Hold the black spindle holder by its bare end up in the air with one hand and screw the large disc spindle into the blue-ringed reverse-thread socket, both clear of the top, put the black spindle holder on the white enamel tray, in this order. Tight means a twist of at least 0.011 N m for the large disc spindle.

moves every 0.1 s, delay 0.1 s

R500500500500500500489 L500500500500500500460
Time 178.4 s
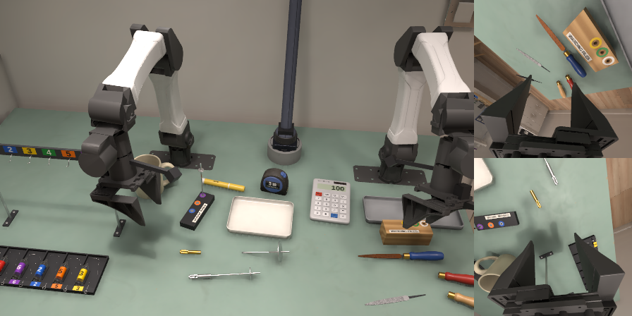C539 R452689430509598480466484407075 L599696425493593463585525547075

R507502501501495499500 L488501500501504504460
R518505503503487498500 L470502500502510509460
R522509508506477497500 L450503499503517515500
R519512514507468496500 L436502496503523520500
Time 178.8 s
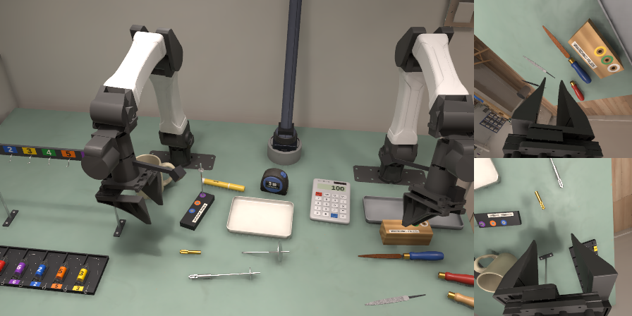C539 R456690432513598485480488403064 L589697426479592468586533538027

R513513520508463495500 L428500494503526523500
R511513523508461494500 L426499493502526523500
R512514523508460493500 L425500495502526523500
R514515522508461492500 L426501496503526523500
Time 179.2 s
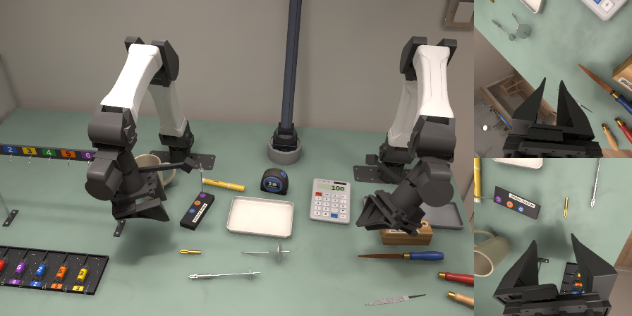C539 R460696440521598505530498405064 L561698425444582486581557511027

R516516521508461491500 L431507497503524522500
R518516521508461491500 L440516498502521519500
R517517518507463492500 L454523501501517515500
R515519515507467494500 L466526502501513512500
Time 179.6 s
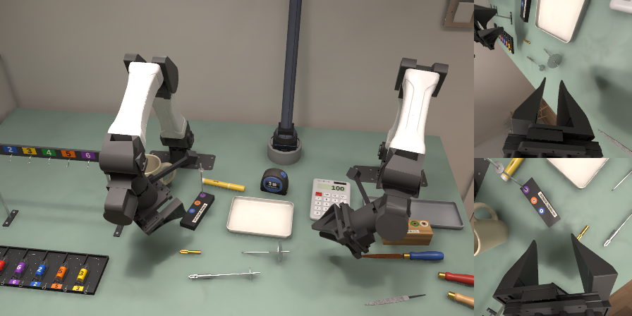C539 R467703449523593528577500436064 L538704426424564510564577493027

R509521510506472496500 L479520501500508508500
R504523505505476497500 L489511499
R501517501503483498500
R500510499 L497503500
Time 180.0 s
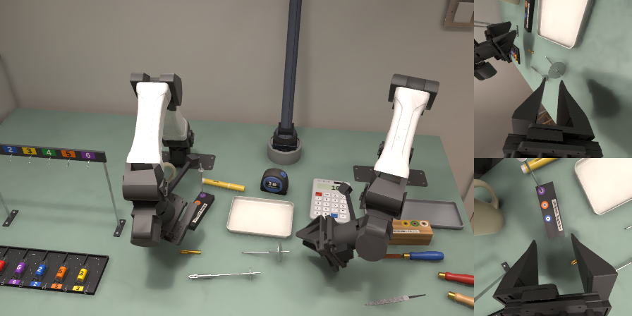C539 R469710451518591538591499458064 L534707426422561513560579491027

hold
hold
R500509498502498500489 L495509500
R501516498504499499500 L493516500500502500500
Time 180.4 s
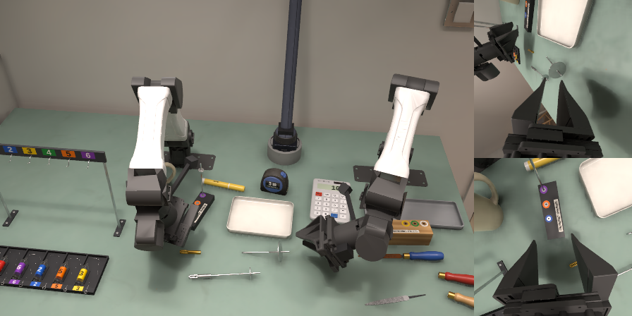C539 R469711452518590539591499459056 L534708426421561512560580490027

R502522499505499499500 L491522501
R503523499505500498500 L490524502502501499500
R504523500505500497500 L488523502
R505522501506500496500 L488522502
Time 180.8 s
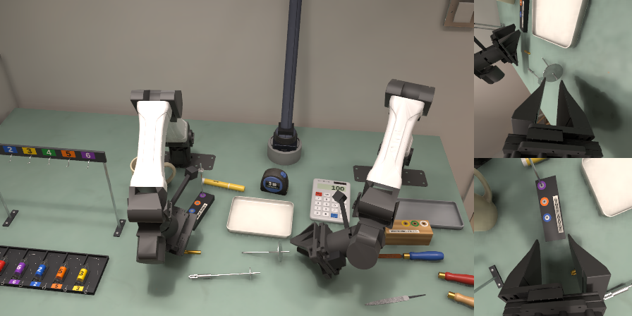C539 R469719452520587546591500459053 L530715426422560514560580490027

R504520501505501497500 L489519503
R504517501504501497500 L491516503
R503511499 L494512502
hold
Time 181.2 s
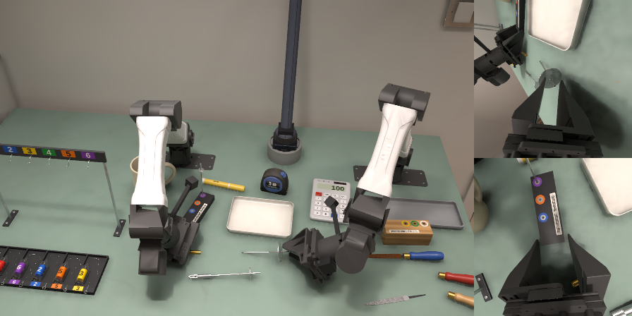C539 R470723452522584549591500458053 L527718426422560514559580490027

L499508501
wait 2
R502508499501500499460 L500507501500500498474
R502508499501500499460
R501508499501500499460
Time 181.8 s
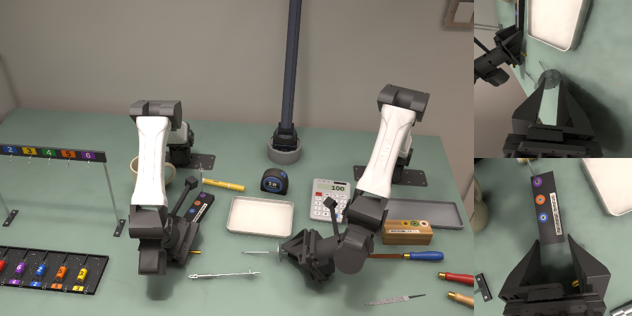C539 R470723452523584549591500458040 L527718426422561514560580490014

R500507499501500499490 L499507501501500499500
R501507499501500499490
R501507500501500500490
L507520500
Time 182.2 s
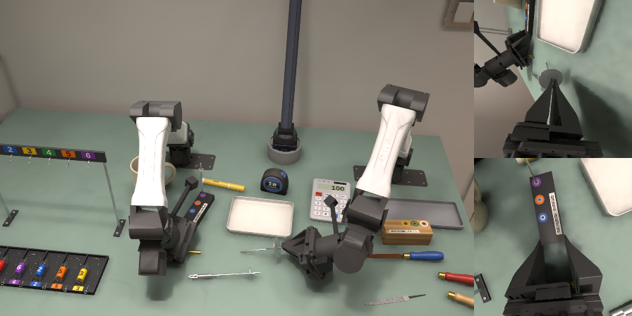C539 R470723452523584549591500458040 L525715427418554517553584489004

hold
hold
L507519500
L507512500
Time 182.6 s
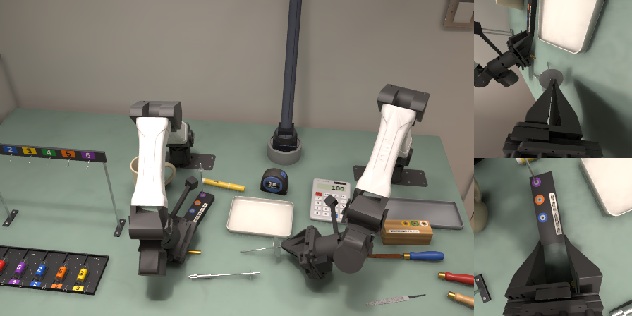C539 R470723452523584549591500458040 L525714427418554517553584489003

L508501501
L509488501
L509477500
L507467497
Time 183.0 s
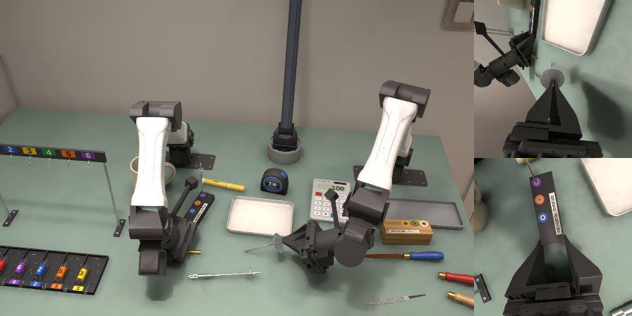C539 R470723452523584549591500458040 L527708428421559517558581493002

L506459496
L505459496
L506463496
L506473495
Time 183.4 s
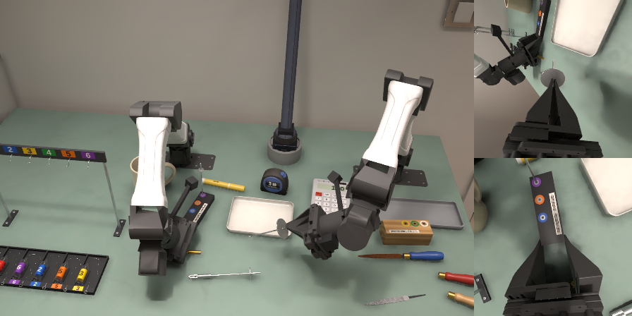C539 R470723452523584549591500458040 L528696428422560517559580492002

hold
hold
L503494497
hold
R501504500500500500509
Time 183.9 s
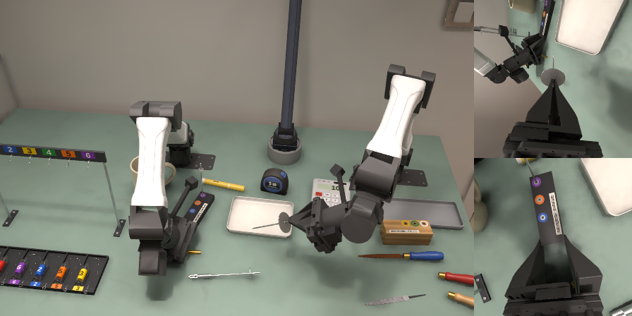C539 R470723452523584549591500458040 L528694427422560517560580492002

R501499501499500501509
R501491503498500502509
R500483505496500503509
R501476504494500503509
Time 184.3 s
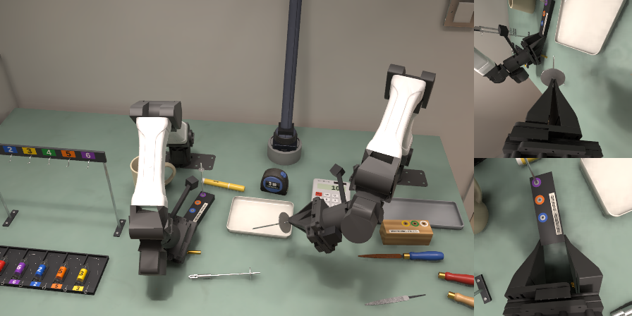C539 R470722453522584549591501458040 L528694427422561517560579492002

R501475503494500503509
R502477504496499503500
R502480507498499503500
R502483508
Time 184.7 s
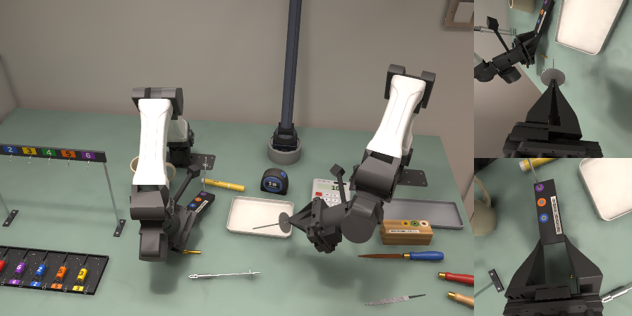C539 R471714453519589542591501459040 L528694427422561517560579492002

hold
hold
hold
R500492506 L499500498497496500500
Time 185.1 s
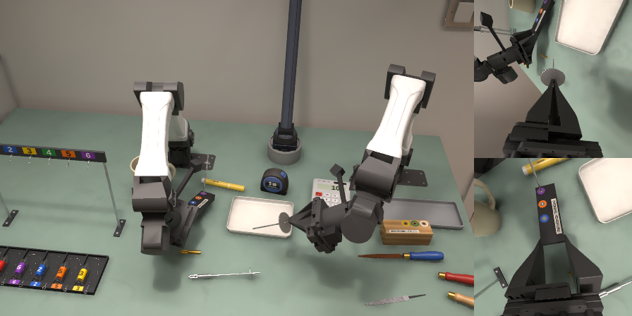C539 R471713454518589542591501459040 L528694427422561517560579492002

L495508498496493500500
L492517498496490500500
L488521500497490501500
L488520502497491501500
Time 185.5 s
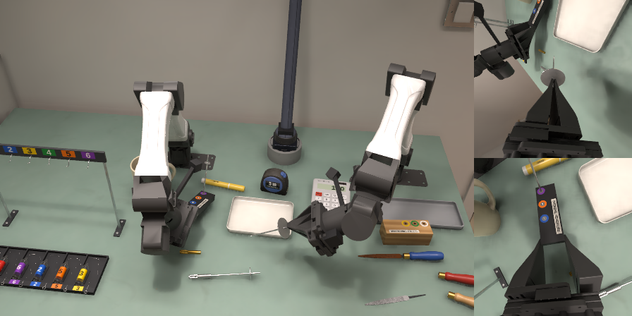C539 R471713454518589542591501459040 L526701426421561506561579497002

L489516501497492501500
L491510500497493501500
L493506499497494502500
L495501500
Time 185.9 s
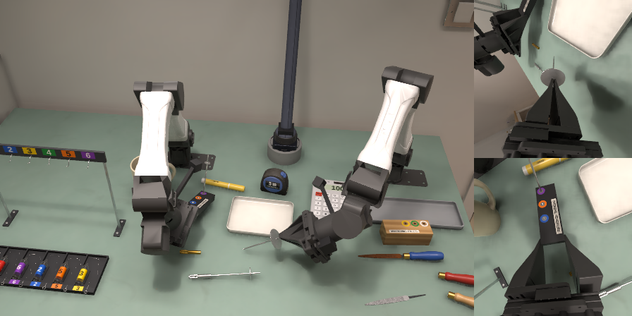C539 R471713454518589542591501459040 L523708427421561498561579502002

hold
hold
hold
L500499499498502501520
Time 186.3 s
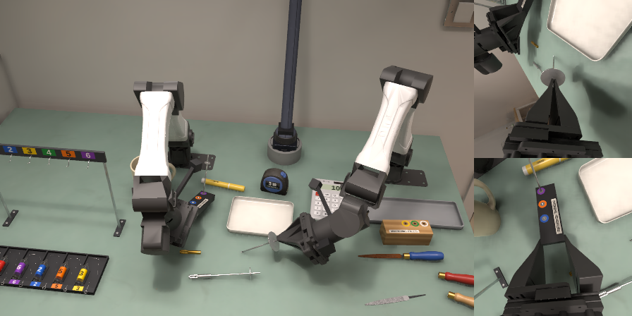C539 R471713454518589542591501459040 L522709426421561497561579502006

L502503498498505501500
L504508499499509501500
L506514497500510500500
L507516496501509500500
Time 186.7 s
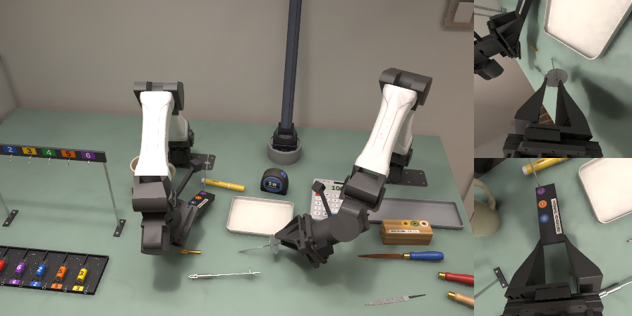C539 R471713454518589542591501459040 L524711426420560503560580494022

L505513498501508500500
L503510499501507500500
L502508499501506500500
hold
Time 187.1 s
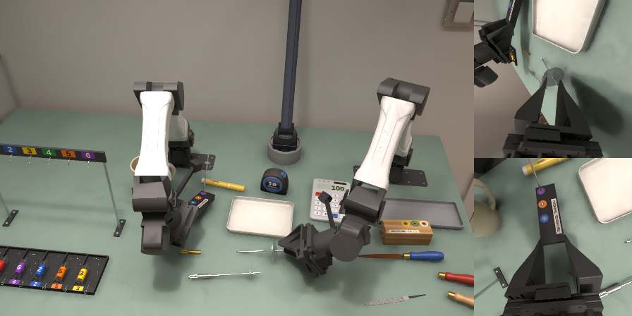C539 R471713454518589542591501459040 L525716426422561511560579488022

hold
hold
hold
L498503501503502501504
L495505502503503501500
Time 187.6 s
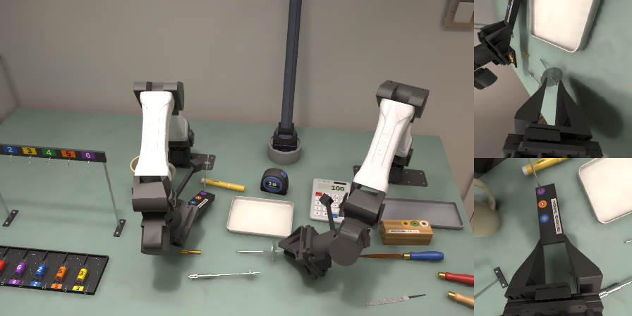C539 R471713454518589542591501459040 L525716426422561512560579487024

L494506502503503501500
L494505503503503500500
L495503504503503500500
L496502504
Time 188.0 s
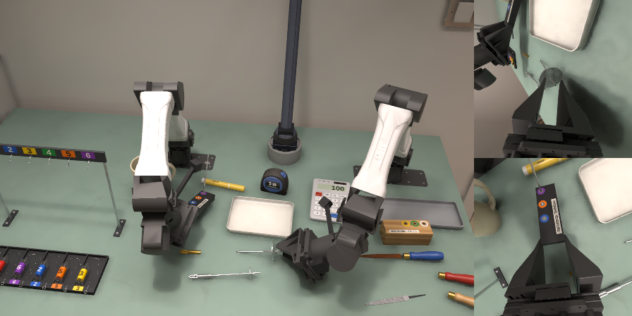C539 R471713454518589542591501459040 L523717426422560515559580488026

hold
hold
hold
L498502502502502500474
hold
